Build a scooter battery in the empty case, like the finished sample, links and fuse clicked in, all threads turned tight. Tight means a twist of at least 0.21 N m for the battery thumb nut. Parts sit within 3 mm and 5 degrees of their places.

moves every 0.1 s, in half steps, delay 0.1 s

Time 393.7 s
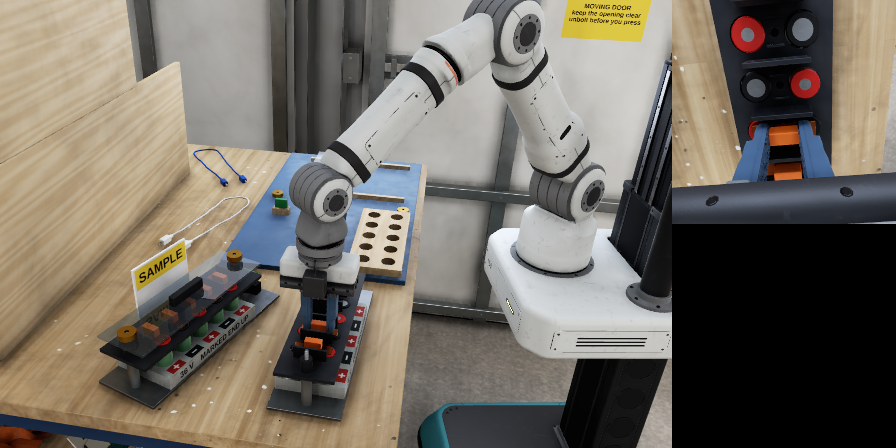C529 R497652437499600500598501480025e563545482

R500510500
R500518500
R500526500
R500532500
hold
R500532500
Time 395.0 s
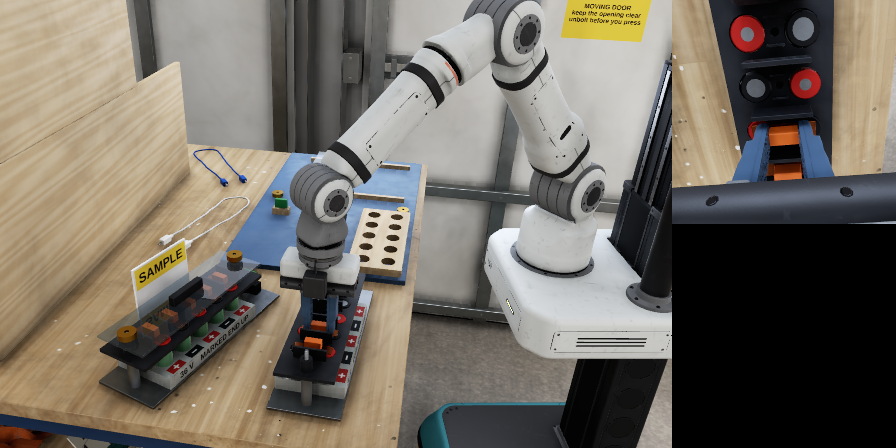C529 R497653437499600499598501480025e563545482

R500494500
hold
hold
R500502500
R500506500500500500510
hold
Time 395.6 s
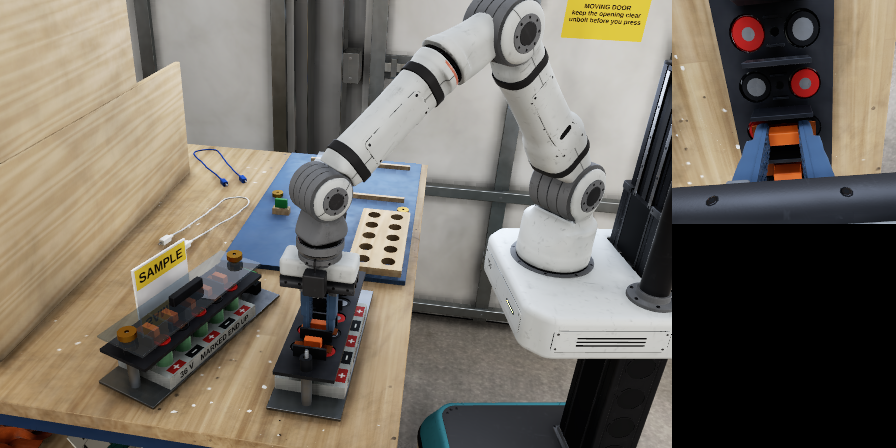C529 R497652437499600499598501480025e563545482

hold
hold
hold
hold
R500478503
R501456510500500500509
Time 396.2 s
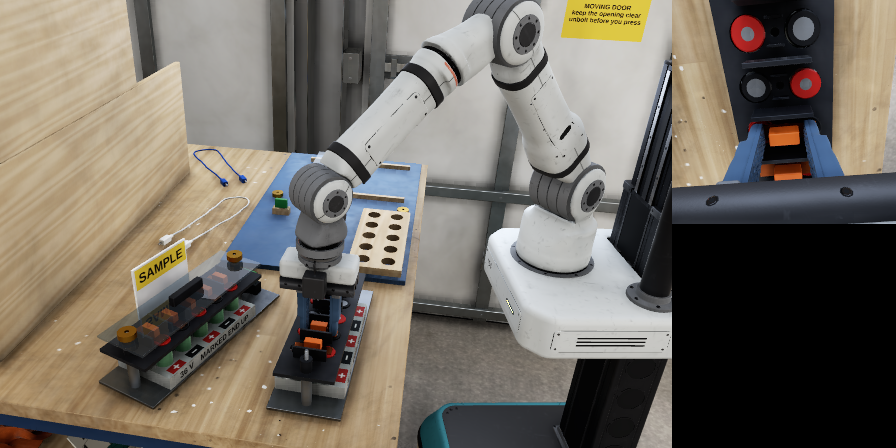C529 R497652437500600500598500480035e563545482

R500438533
R498436557
R498456581
R499482596
R497498603
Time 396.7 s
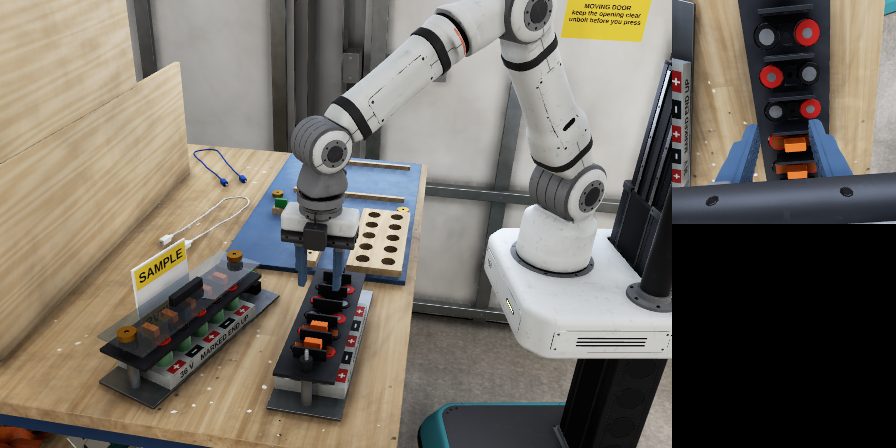C529 R496639451499600499598501480044e569538490

R497504603
R497506603500498500500
R499506605
R499508605
R497506603503500500500
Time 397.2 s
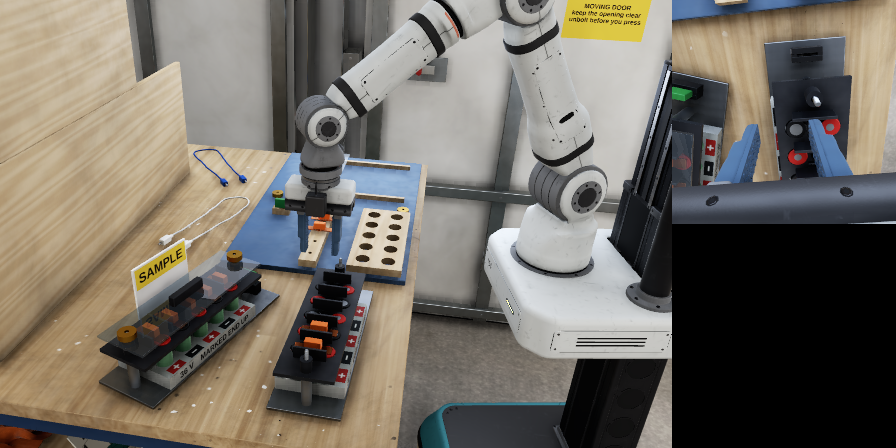C529 R496640479499600499598500481044e572534503

R497506603
R497506603
R499506605
R497506603
R497506603500498500500
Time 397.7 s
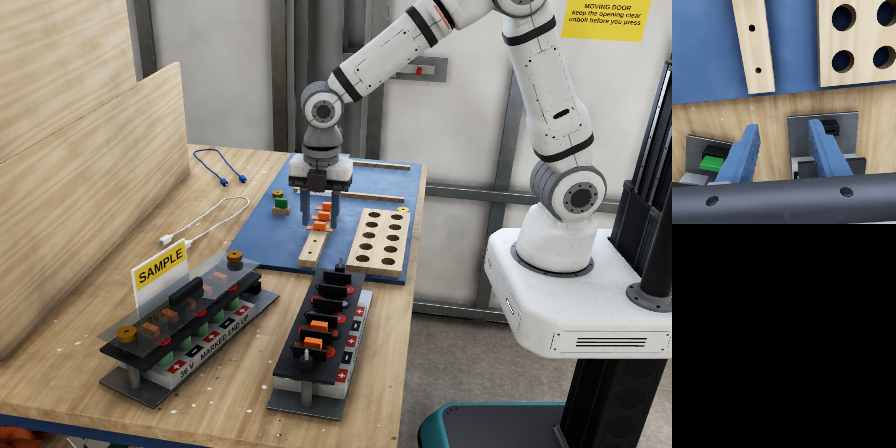C529 R495642507499600500598501481044e574532513

R497508603
R497512603
R496516599
R498532583
R499546564
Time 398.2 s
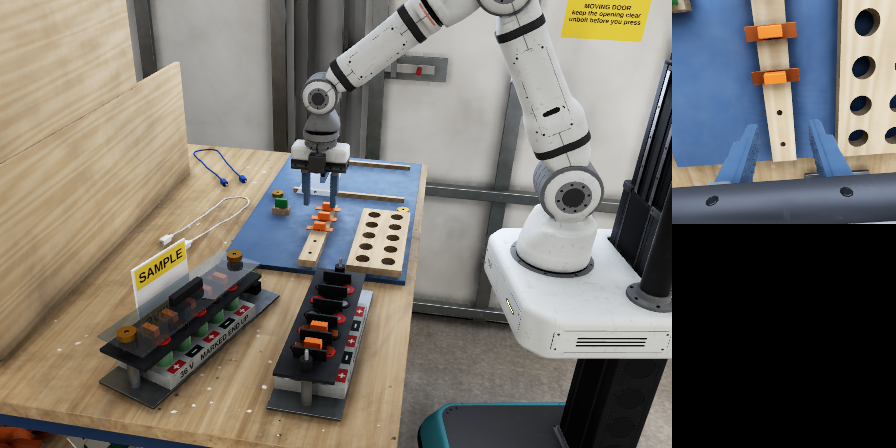C529 R494645535499600499598501482044e571533523

R499544537
R499534514
R500518503
hold
hold
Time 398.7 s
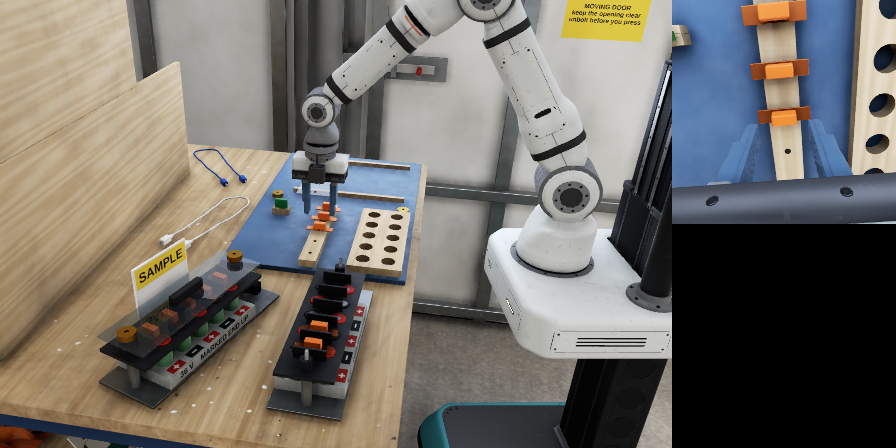C529 R494654542499600500598501482044e566537527

hold
R501500499
hold
R500510500
R500530500
R500542500
R500540500
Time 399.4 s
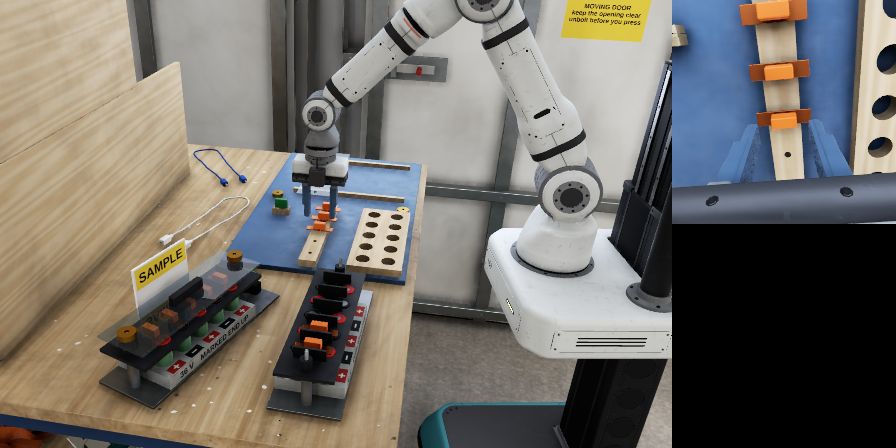C529 R494657542499600500598501482044e564538527

R500526500
R500512500
hold
hold
R500500500501500501460
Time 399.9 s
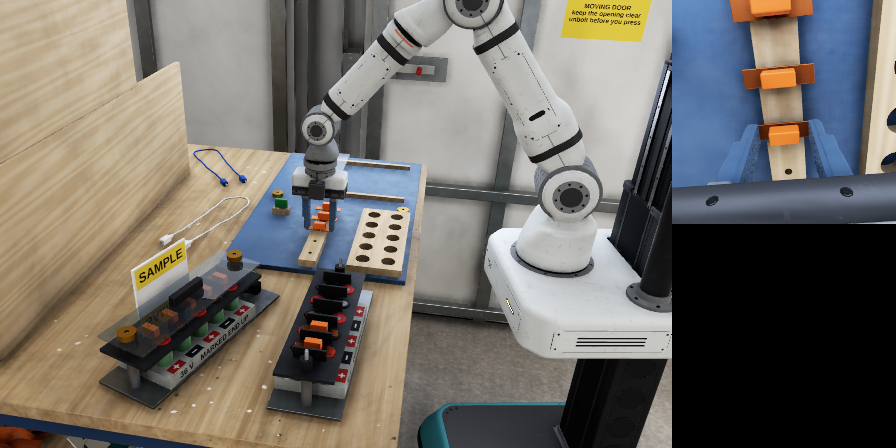C529 R494663542499600500598501482044e561540528

R500500500501500501460
R500498500500500500460
hold
R500500500500500500466
hold
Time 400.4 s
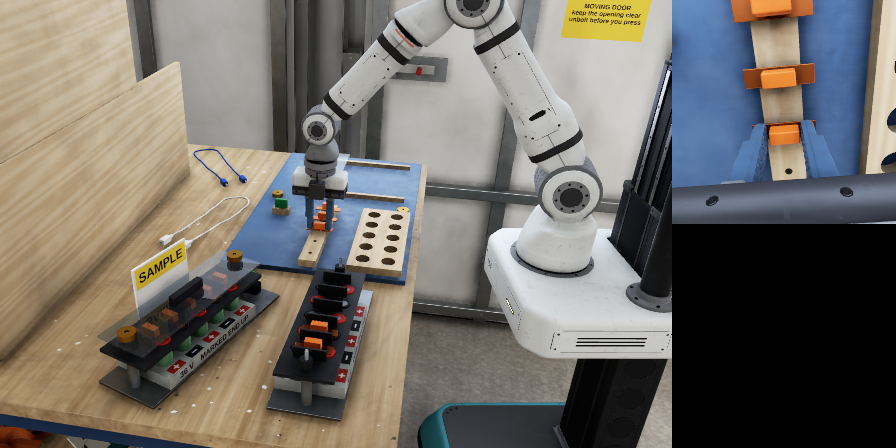C529 R494663542499600500598501482026e561540528

hold
hold
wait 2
R502476496
R502452490
R502432473
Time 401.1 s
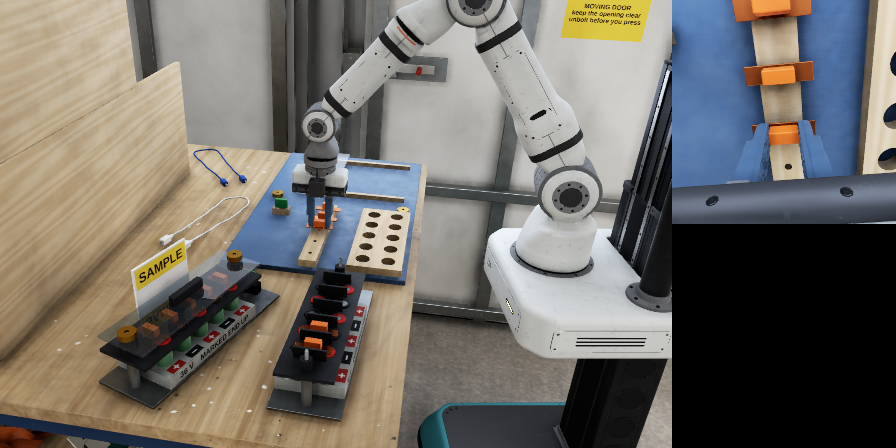C529 R494660541499600500598501482025e562539528

R502428449
R503440424
R505460405
R504474395
R506480391
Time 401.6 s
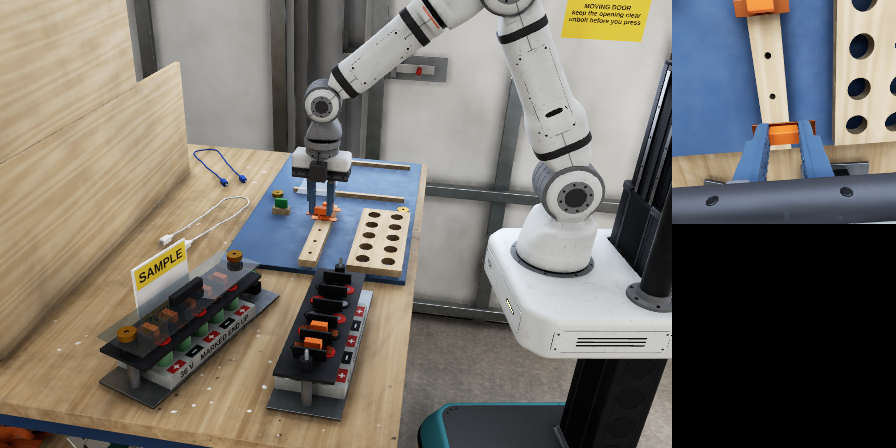C529 R495645523499600501598502482025e572533520

R506482391
R506484391
R506484391499502499500
R506484391
R506484391
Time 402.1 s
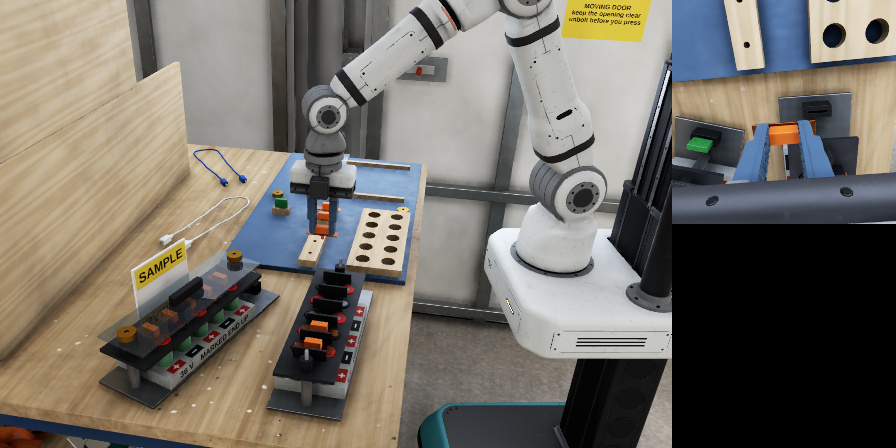C529 R497641493499600501598501481025e575532510

R506482391
R504482393
R505484394
R507494393
R505506397
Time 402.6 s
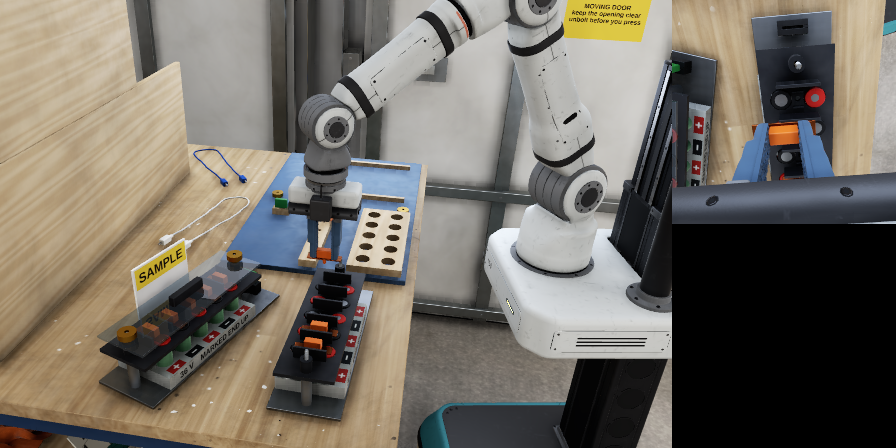C529 R498636464499600500598501481025e574534499

R503532418
R502556443
R500558470499502501500
R500542489
R501520499
